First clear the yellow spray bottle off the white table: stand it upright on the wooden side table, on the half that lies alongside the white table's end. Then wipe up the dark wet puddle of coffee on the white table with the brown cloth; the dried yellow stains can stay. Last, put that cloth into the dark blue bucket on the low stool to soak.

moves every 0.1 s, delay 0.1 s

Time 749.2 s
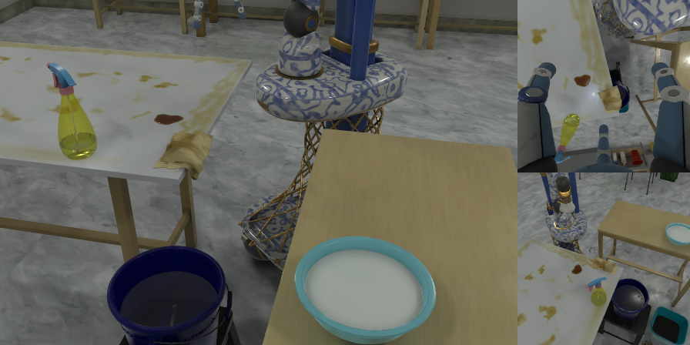C534 R472617622500600500553500415142t500418647i571541647m429541647e539549666

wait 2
Re503500495
Re506500491
hold
Re505500492
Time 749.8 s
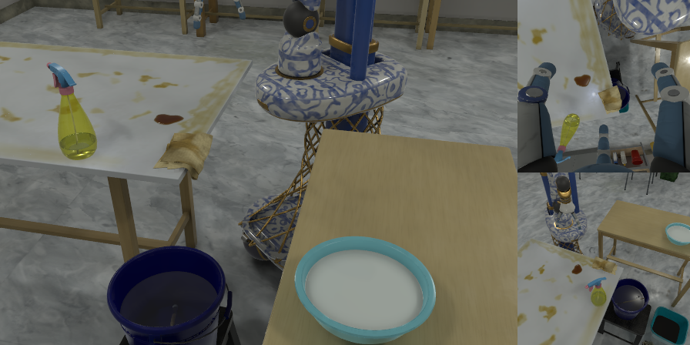C534 R472617622500600500553500415142t500418647i571541647m429541647e541549664

Re507501490
Re507501489
R500499500e506501489
R500499501499500500500e506501488
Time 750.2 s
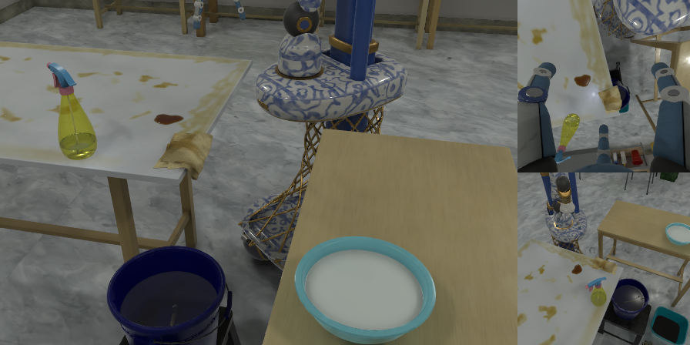C534 R472617622500600500553500415142t500418647i571541647m429541647e543549659

Re507502487
Re507502486
R500499500e507502484
Re507503482
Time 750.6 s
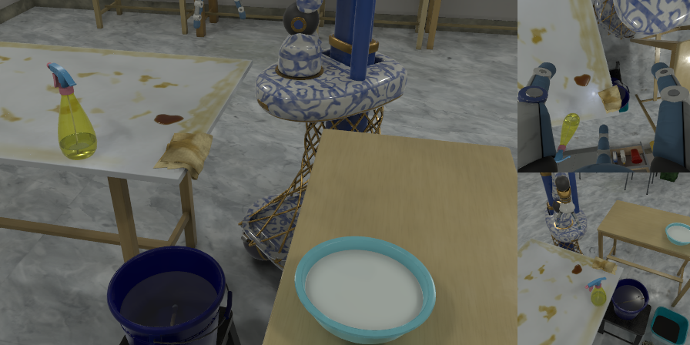C534 R472617622500600500553500415142t500418647i571541647m429541647e546550655

R497501498499500501500
R494504495497500503500
R490507493495501505500e502501497
R487510490494501507500e502501497
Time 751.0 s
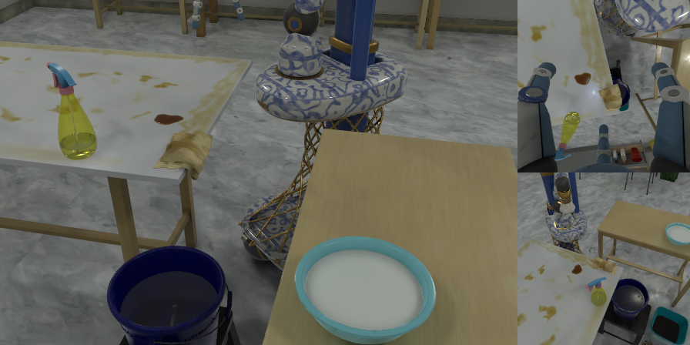C534 R471618621498600498553499415142t500418647i571541647m429541647e547550651

R481514486492502509500e501500499
R476517483490502512500
R473519480488503514500
R473520478487503515500
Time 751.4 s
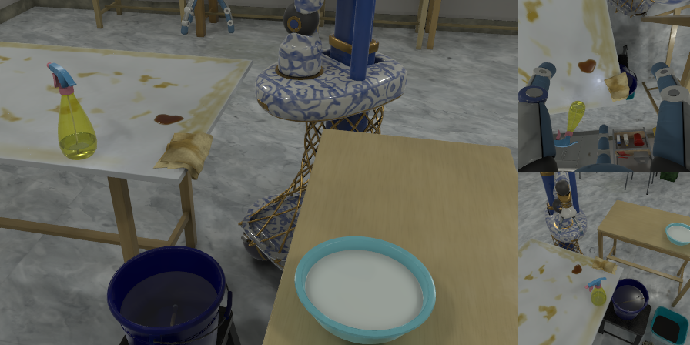C534 R461624614483598486551496414142t500418647i571541647m429541647e547550651

R472521478487503515500
R472521478487502515500
R471522478487502515500
R471522478486503515500
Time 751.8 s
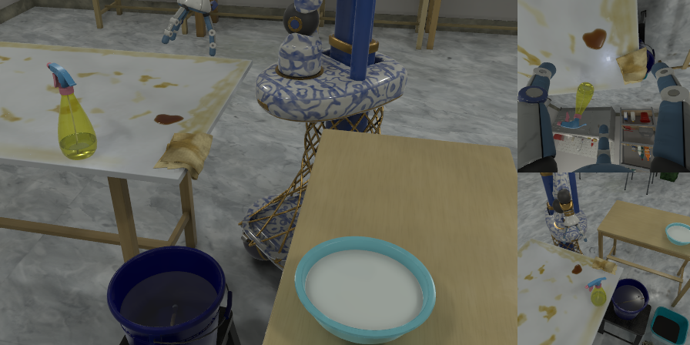C534 R451632606466590472549492413142t500418647i571541647m429541647e543550653

R471521478486503515500
R471521478487503515500
R471522478487504515500
R471522478487504515500
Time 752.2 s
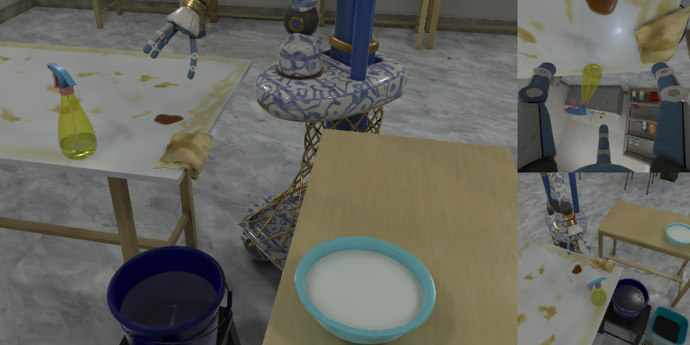C534 R438640597447574458548486414142t500418647i571541647m429541647e528549659

R470522478487503516500
R471522478487503515500e416536521
R471523478487503515500e418546514
R471524478487503515500e424555505
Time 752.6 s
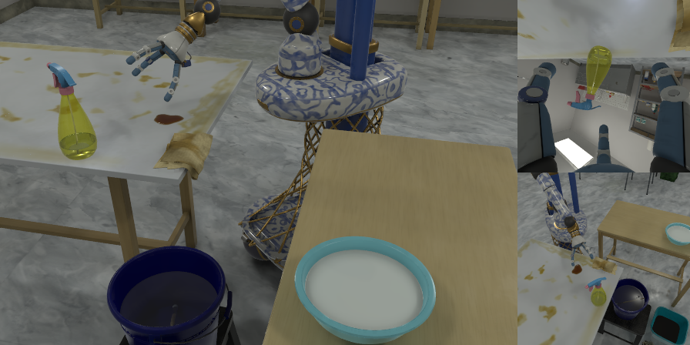C534 R424650587430550449548480415142t500418647i571541647m429541647e489563669

R472524478487503515500e435558497
R474522479488503514500e445559492
R478519483490502512500
R483516487492502509500
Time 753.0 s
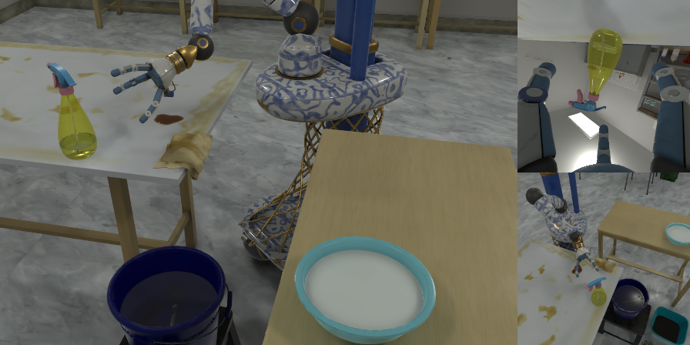C534 R413657578421529445549476416142t500418647i571541647m429541647e470581668

R489512490494501507500
R492509492495501505500
R495504496
R498501499499500501500
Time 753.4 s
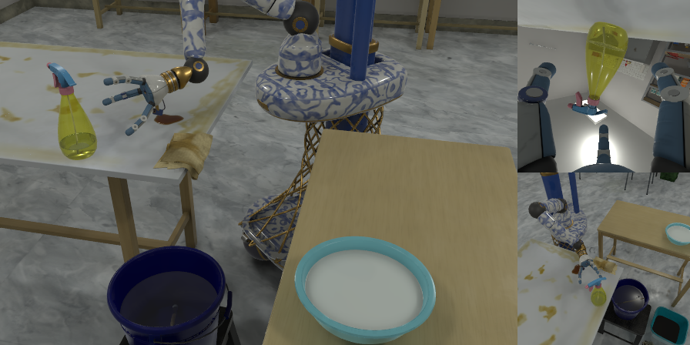C534 R407662574418515445550474418142t500418647i571541647m429541647e461594664

hold
hold
R497500497t500502500i498499500m502499500
R493501494t500505500i496498500m504498500
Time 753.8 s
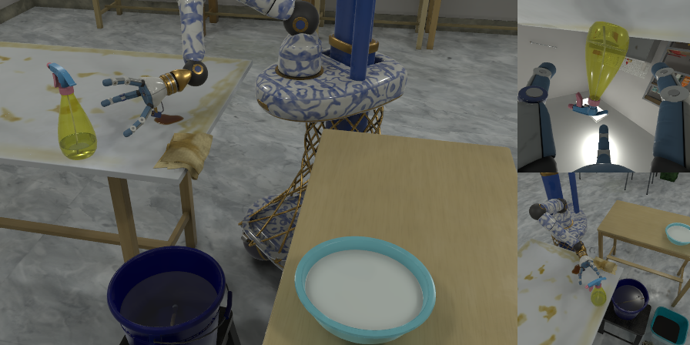C534 R407662574418514445551473418142t500418647i571541647m429541647e461595664

R486502489i496498500m504498500
R478503484t500504500i496498500m504498500e495511491
R472504479t500503500i496498500m504498500e493516487
R469504477t500503500i496498500m504498500e494517484
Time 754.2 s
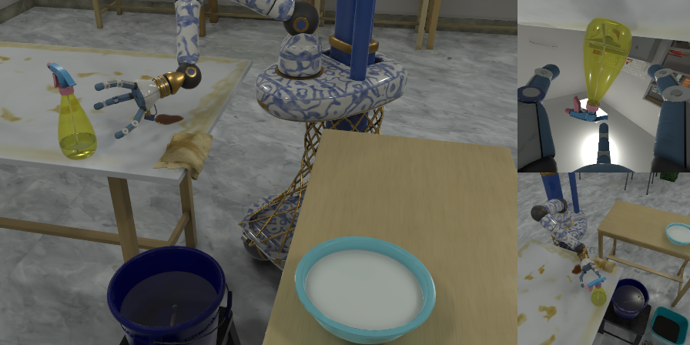C534 R399663568418514445551473418135t500424647i565538647m435538647e459600659

R471504479t500503500i497498500m503498500e495516484
R476504483t500503500i497498500m503498500e496514487
R483503489t500503500i497498500m503498500e497510490
R489502493t500503500i497498500m503498500e499505494
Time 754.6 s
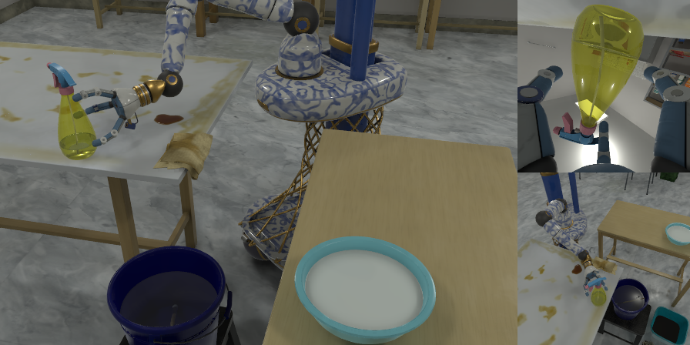C534 R389665560418514445551473418127t500428647i561536647m439536647e457605655

R495500497t500503500i497498500m503498500e499503497
R498500499t500503500i497498500m503498500e500501499
Rt500503500i497498500m503498500
Rt500503500i497498500m503498500
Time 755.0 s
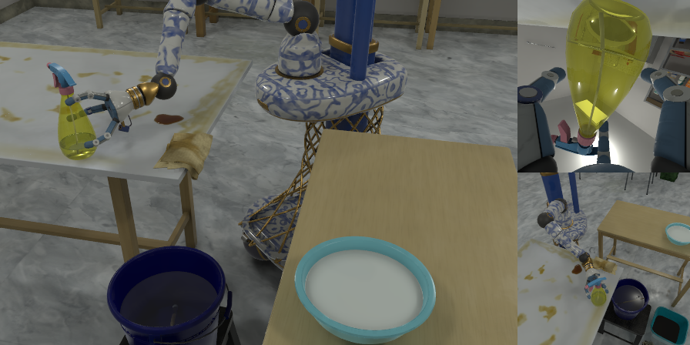C534 R386665558418514445551473418118t500432647i558533647m442533647e457606653

Rt500503500i497498500m503498500
Rt500503500i497498500m503498500
Rt500503500i497498500m503498500
Rt500503500i496498500m504498500
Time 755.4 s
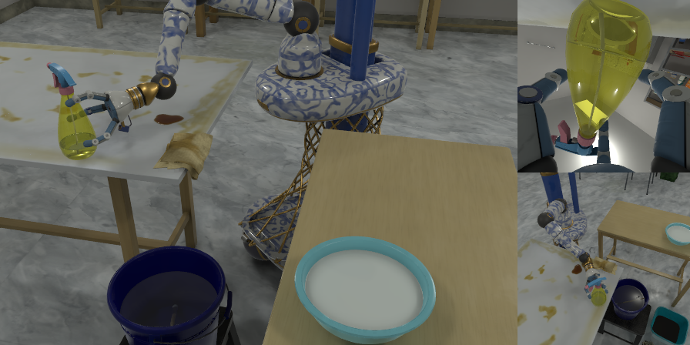C534 R386665558418514445551473418111t500436647i554531647m445531647e457606653

Rt500503500m499500500
Rt500503500i496498500
Rt500503500i496498500
Rt500503500
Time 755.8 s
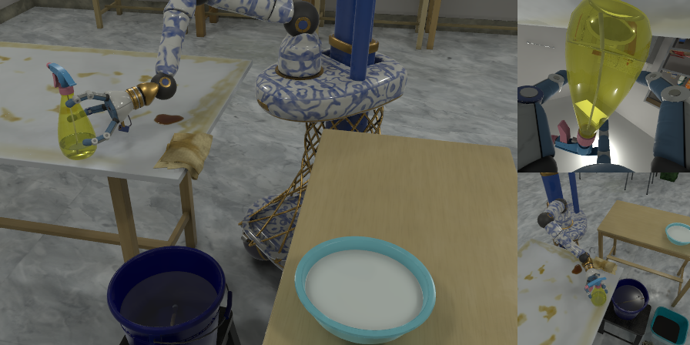C534 R386665558418514445551473418105t500439647i551529647m446531647e457606653

Rt500502500i497498500m504498500
Rt500508500i490493500m512493500
Rt500514500i482489499m519489500
Rt500516499i482488498m517489499
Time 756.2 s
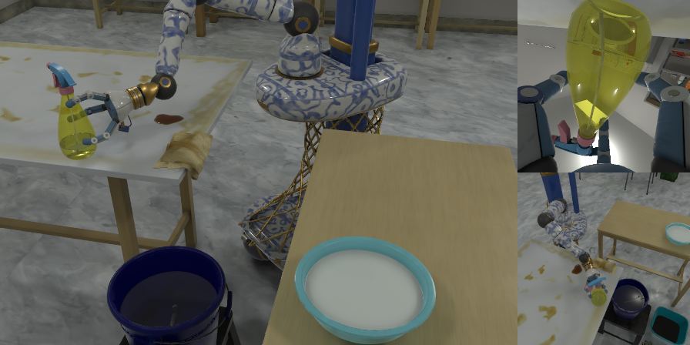C534 R386665558418514445551473418100t500441647i548528647m449530647e457606653

Rt500520499i483487497m515488499
Rt500522498i487486497m510489498
Ri488485497
Rt500519498i489485497m508488498
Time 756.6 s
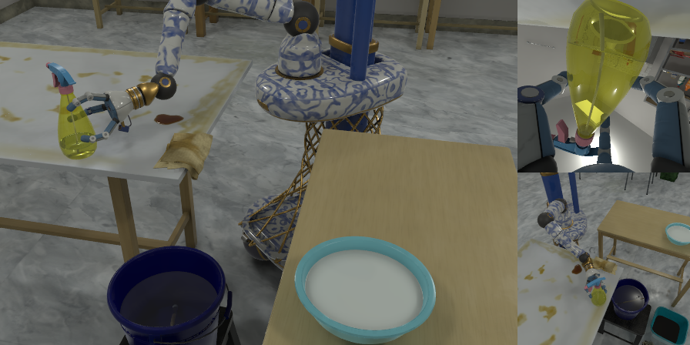C534 R386665558418514445551473418088t500442647i540526646m458527647e457606653

hold
Rt500518499i490484498m508487499
R500499500
R500496500i491484498m507488499
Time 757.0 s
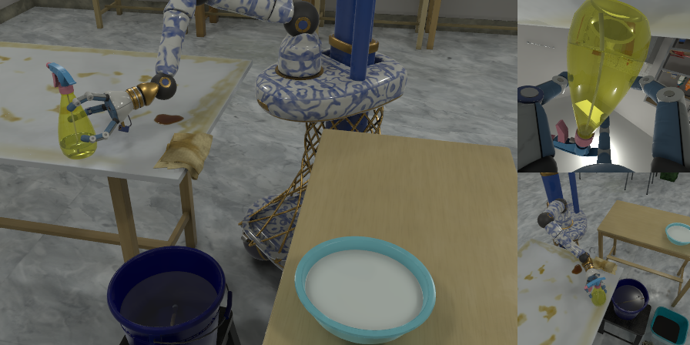C534 R386665558418514445551473418087t500443646i540525646m457526647e457606653

R501492500
R502484500
R505477499i491485498m505488499e506483503
R511472496e508480502
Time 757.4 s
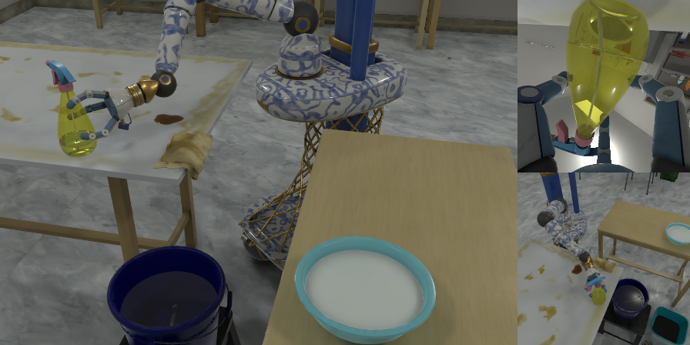C534 R386661558418514445551473418087t500442646i541523647m458526647e458602653

R517472494e510478500
R520477493i492485497m504488499
R519483494
R514489496
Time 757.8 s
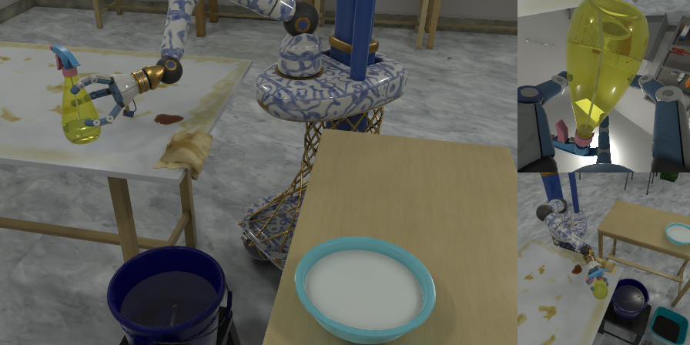C534 R393651556418514445551473418087t500442646i541523647m457525647e462594653

R509493497m503488499
hold
hold
R500499500
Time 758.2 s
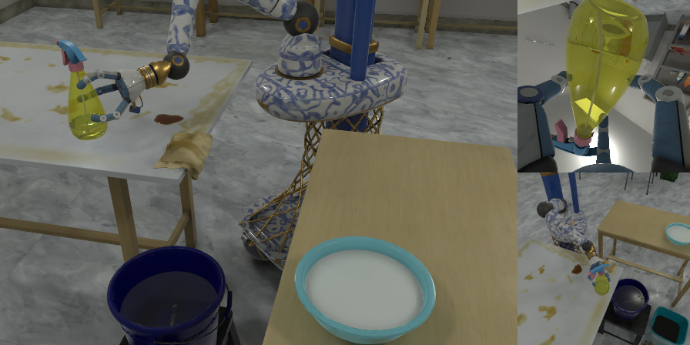C534 R397649555418514445551473418087t500441646i540523646m457524647e463592652

hold
hold
hold
R507499498500499500500
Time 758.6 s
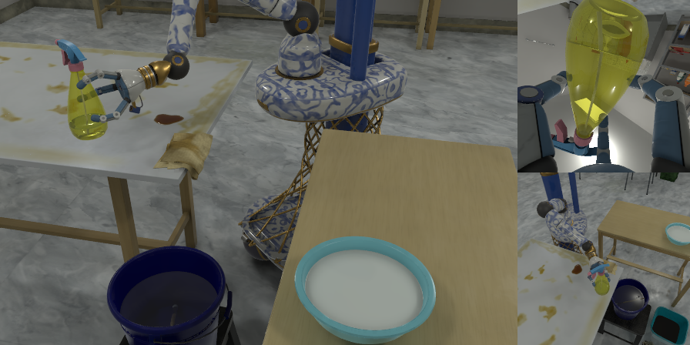C534 R396649555418514445551473418087t500441646i540523646m457524647e463592652

R515498496500497500500
R523498493500495501500
R528498491500494501500e502496501
R538498487500492500500e503495500
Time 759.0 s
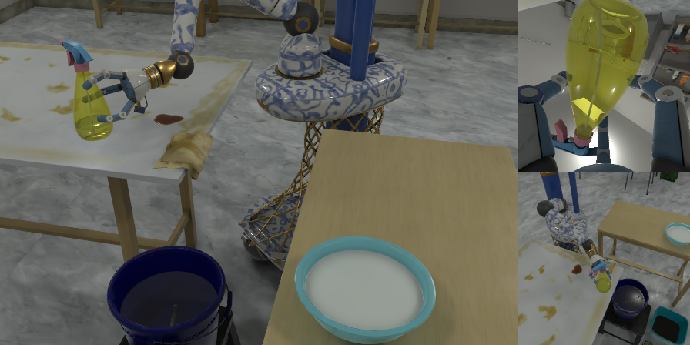C534 R402649553420514442554473420087t500441646i540522646m457524647e464590652

R547498485501491500500e505493498
R554498483501489500500e506492495
R555498482500489500500e505493494
R554498482500489500500e505495492
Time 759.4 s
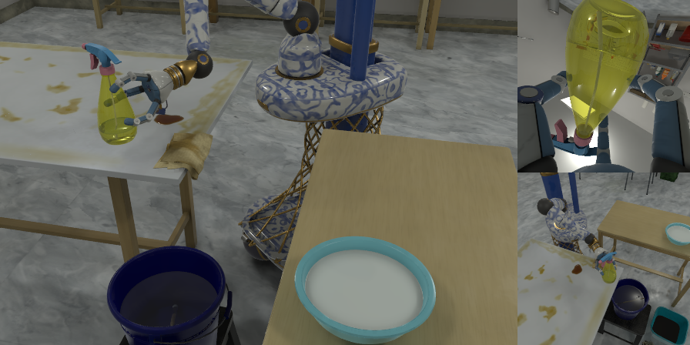C534 R421648547428514432563474427087t500441646i540522646m457524647e466588651

R554499482500489500500e505496490
R555499482500488500500e505496489
R556499483500488501500e505497487
R555499483500489501500e505499486
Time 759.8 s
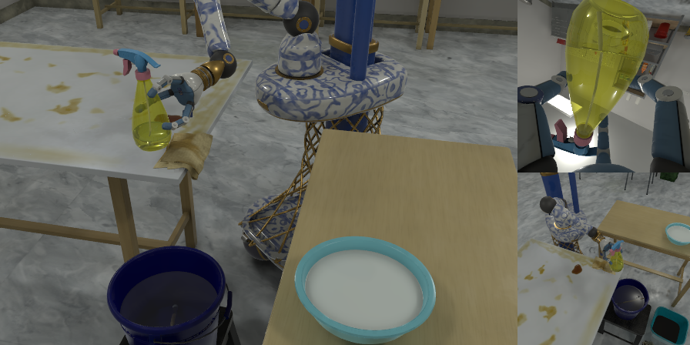C534 R444648539440514422574474438087t500441646i540522646m457524647e468586647

R555499483500489500500e505499485
R555500483500489500500e505500483
R555500484500489500500e506501481
R556500484501488500500e508501480
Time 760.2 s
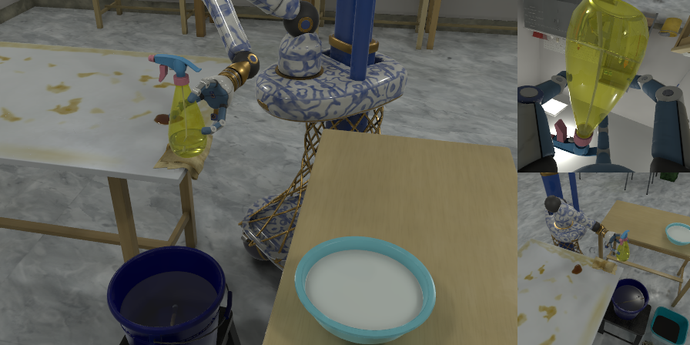C534 R467648532453514413583474450087t500441646i540522646m457524647e470586640

R555500484501488500500e508502479
R555501484500489500500e508504477
R556501484500489500500e509505475
R555501485500489501500e510505476
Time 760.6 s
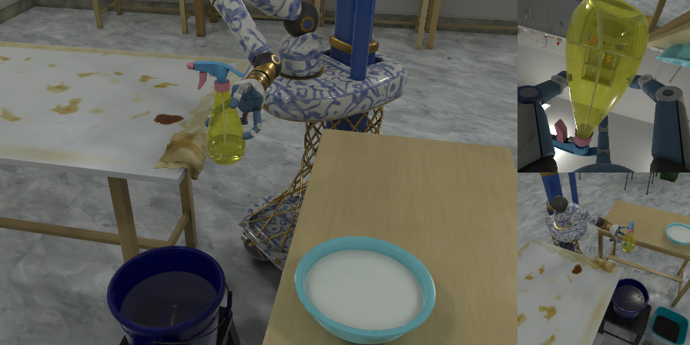C534 R491649525467515407590475464087t500441646i540522646m457524647e474587631

R555501485501488501500e513505475
R555502485501488500500e513506476
R556502485501488500500e514507475
R555503486500489500500e515508474
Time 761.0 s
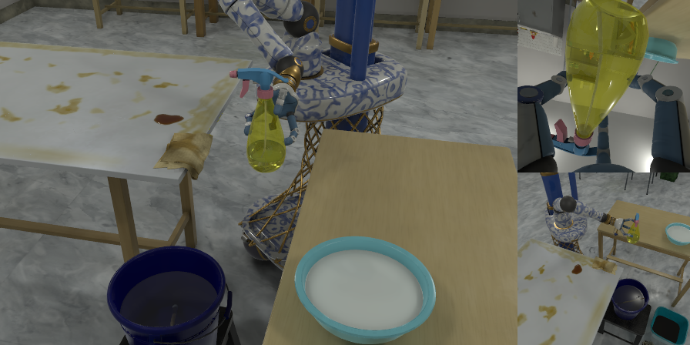C534 R514650518483515403595475479087t500441646i540522646m457524647e478589621

R555502486500489500500e517509474
R556503486501489501500e518509474
R554503486501489501500e519509476
R555506487501489500500e520512475
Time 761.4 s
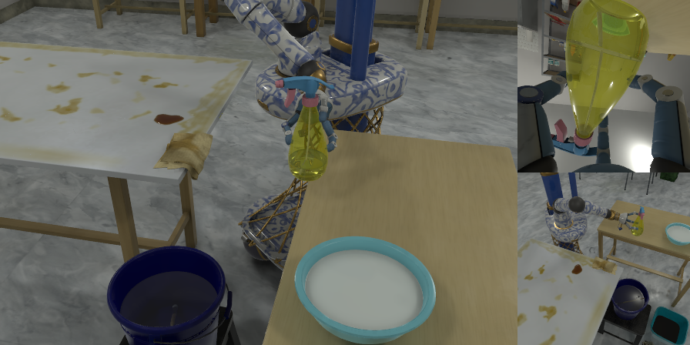C534 R538651512498516401597476494087t500441646i540522646m457524647e485593610

R550511488500490500500e519515476
R537521491500492500500t501520499i492487498m502489499e514522478
R521530495500495501500e509526481
R509529499e502524487
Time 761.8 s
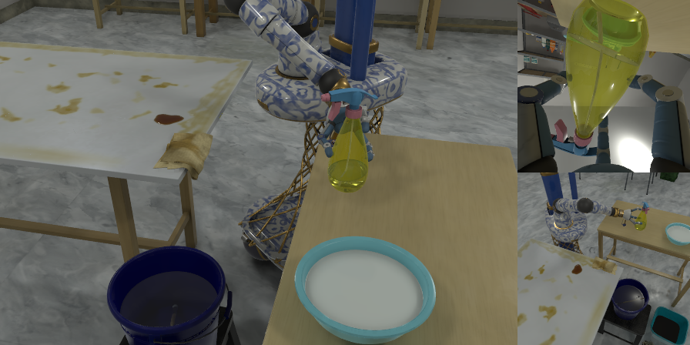C534 R559656507511517402597476507087t500441646i540523646m457524647e493599599

R503522500
R500515501
R499510501
R499505501
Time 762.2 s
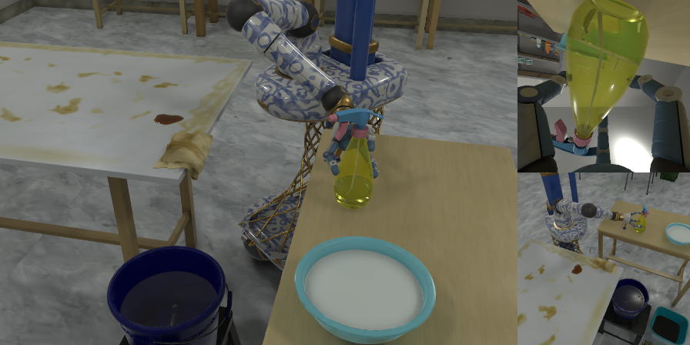C534 R561666506513517402597477509087t500441646i540523646m456523647e494608595

hold
hold
Rt501515500i495490499m504494500
Rt500505500i498496500m501497500
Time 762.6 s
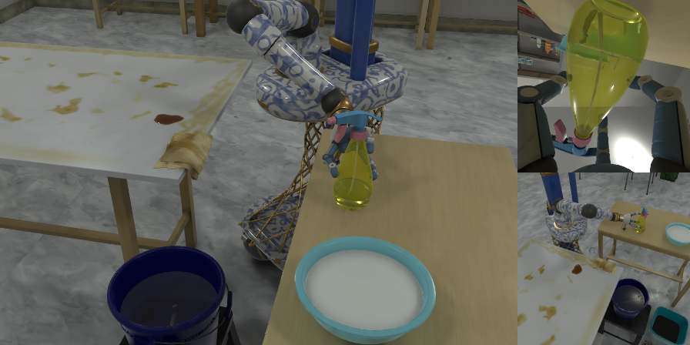C534 R561668506513517402597477509087t500441646i539523646m455523647e494608594

Rt500499500i501500500m499500500
Rt500499500m499500500
Rt500499500i502500500m498501500
R500499500t500499500i503500500m497501500
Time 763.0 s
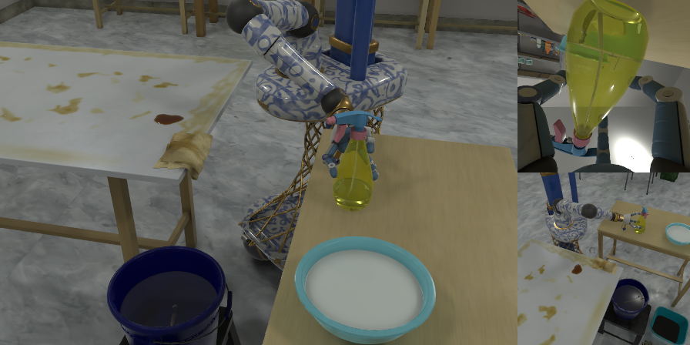C534 R561668506513517402597477509091t500438646i540525647m455524647e494608594

R499498504501500500500t500496500i508503500m493504500
R498497510502500500500t500491500i518508499m487508499
R497495520503500500500t500487500i523511499m486509500
R496492530504500500500t500492500i514508500m491507500e490482514
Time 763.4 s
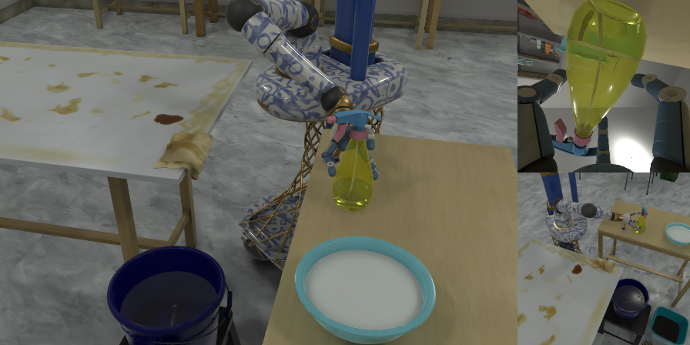C534 R561667508513518403597477509105t500433646i548528647m448529647e494607595

R493490541507500500500t500499500i505503500e487475521
R487489547509500499500t500504500e486469528
R476491544511502496500e481466537
R466494536514504493500e478467545
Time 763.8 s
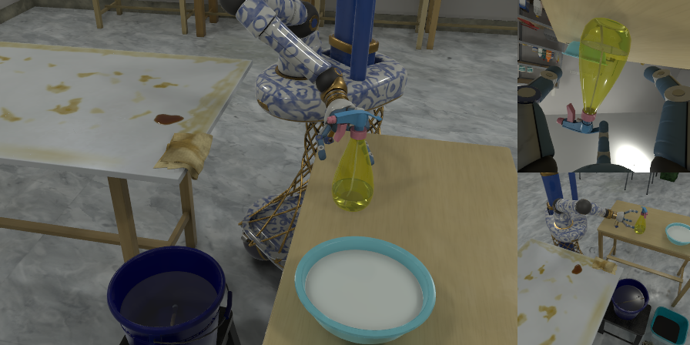C534 R556664527513529405597475506126t500428646i562535647m439535647e487593608

R457498526515505491500e477470550
R454500518516506490500e481473551
R453501514516507490500e487476550
R454501514515508491500
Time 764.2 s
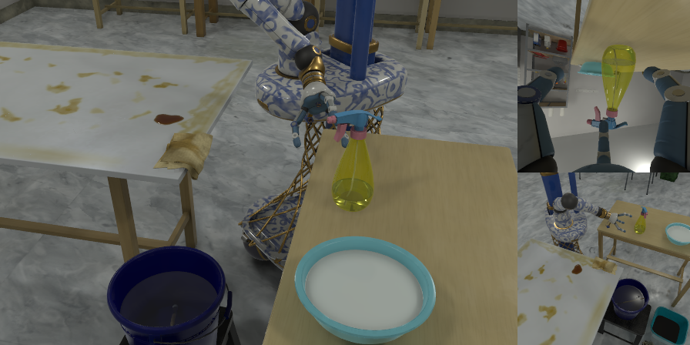C534 R541664536510545411593464493125t500429646i561535647m439535647e480584623

R453502514515509491500
R454502513516509492500
R454503513516509493500
R455503513516509493500
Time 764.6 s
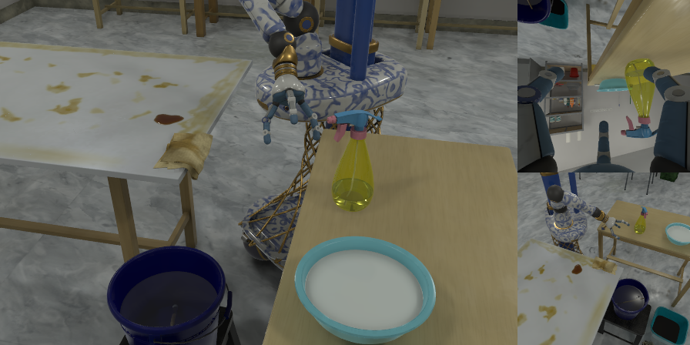C534 R521666543507563422586456472125t500429646i561535647m439535647e481573641

R457504513516509493500
R458505513516510494500
R460504512515510495500
R460501511515510496500
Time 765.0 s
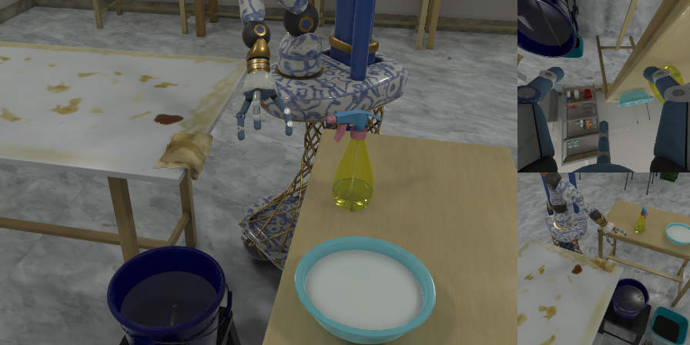C534 R503668549504578437576457451125t500429646i561535647m439535647e497561644

R460501512515510497500
R457503514517511497500
R456505514517512497500
R457506513517512498500
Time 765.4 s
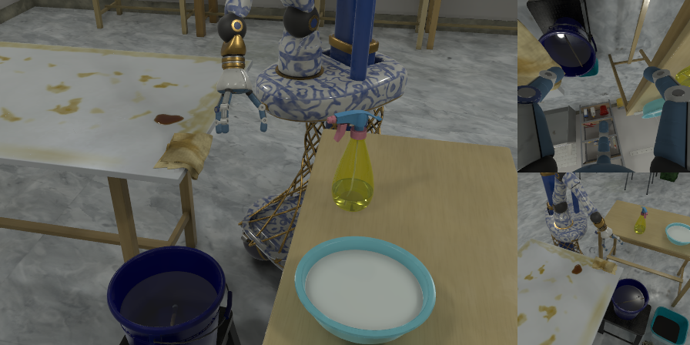C534 R486668554502589454564463432125t500429646i561535647m439535647e512557635

R457506513517512498500
R457506513517512498500
R458506513517512499500
R461505512516512499500
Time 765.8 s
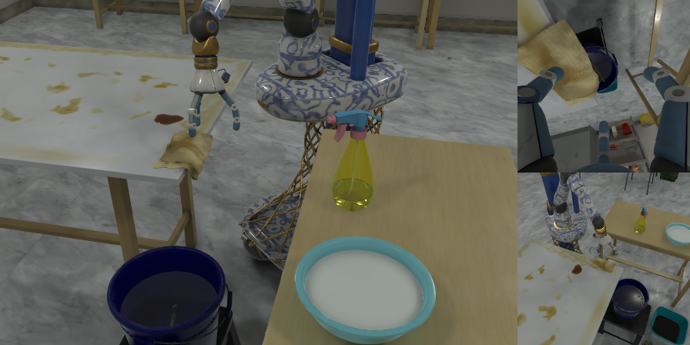C534 R466670560500597478547480414125t500429646i561535647m439535647e509564623

R466504510514510499500
R471503508512508500500
R479503506509506500500
R487502504505504500500
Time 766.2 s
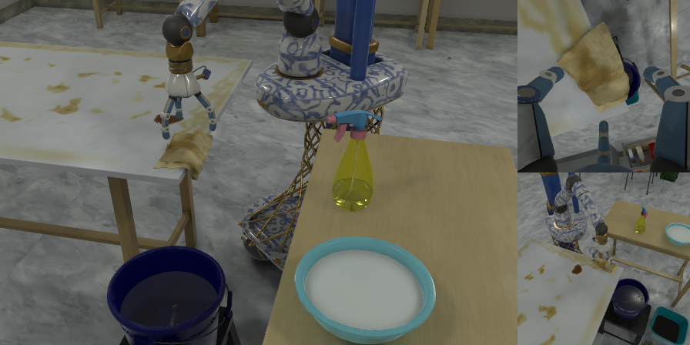C534 R452671565500600497535497406125t500429646i561535647m439535647e503572616

R493501502502502500500
hold
hold
R501503501t500501500i499499500
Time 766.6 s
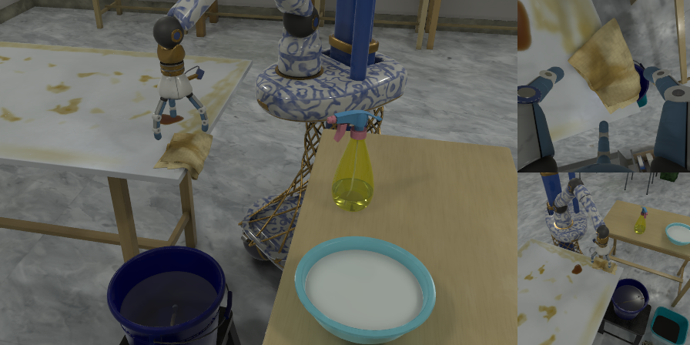C534 R449672566500600500532500405125t500429646i561535647m439535647e502573615

R500506501t500506500i494497500m505497500
R500509500t500512500i489494500m509494500
R500510499i489494500m509494500
R500510500t500507500i490494500m509495500
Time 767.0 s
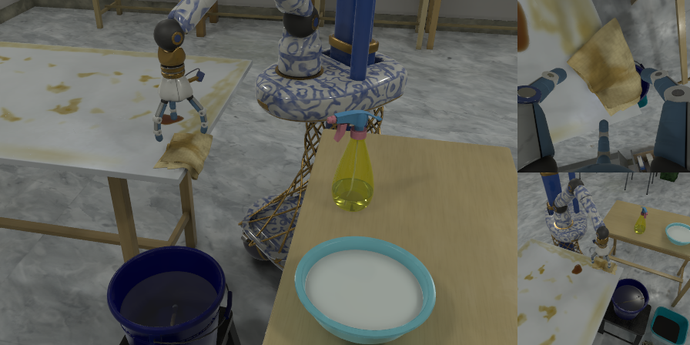C534 R450674566500600500532500405109t500438646i554531647m445531647e502574614

R500510501t500504500i489494500m510495500
R500510500t500504500i489494500m510495500
R500510500t500506500i490494500m510494500
R500510500t500508500i491495500m510494500
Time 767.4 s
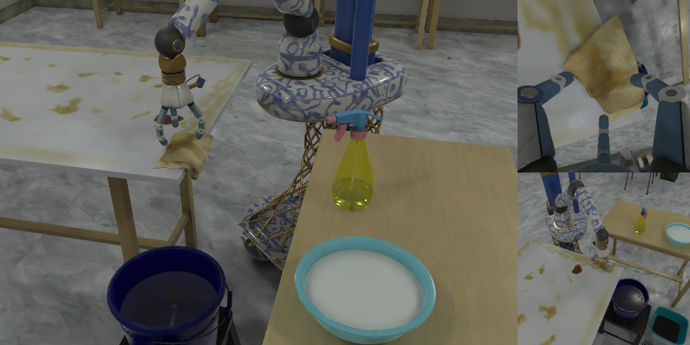C534 R450678566500600500532500405090t500443646i543525647m455526647e501575613

R500509501t500509500i496497500m505497500
R500508500t500509500i496498500m505497500
R500508500t500503501i499499500m501499500
R500508500t500503500i493496499m508496499
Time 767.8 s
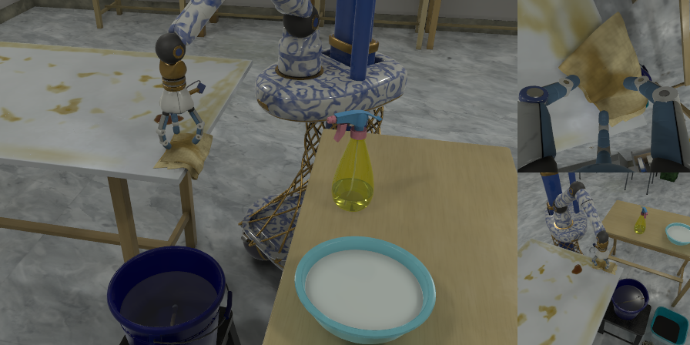C534 R450682566500600500532500405071t500454646i535520647m463521647e500577612

R500507500t500502500i499499500m502499500
R500506500t500505500
R500505500t500501500i501500500m500500499
Rt500505499i492496498m508495498
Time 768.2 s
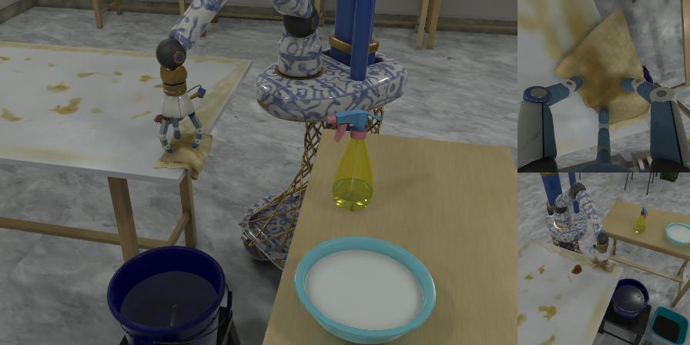C534 R450686566500600500532500405063t500458647i533519646m467519647e499578611

Rt500508498i487493497m513492497
R500501500i490494498m510494498
Rm505497499
Rt500502501i499499501m501499501
